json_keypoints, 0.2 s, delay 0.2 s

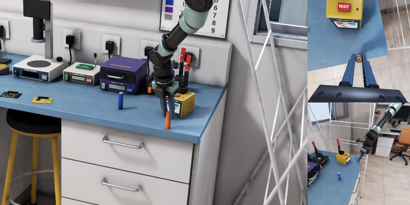R 335 114 52, 29 16 -94, 48 -88 0, 17. Camera -510 -1247 726, 46 81 -37, 88 -47 7
{"arm": {"points": [300.5, 94.9, 165.1, 326.5, 130.2, 51.9, 344.2, 97.6, 51.9]}}

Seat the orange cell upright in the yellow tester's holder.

{"arm": {"points": [300.4, 95.1, 182.7, 330.5, 122.7, 69.4, 340.1, 105.2, 69.5]}}
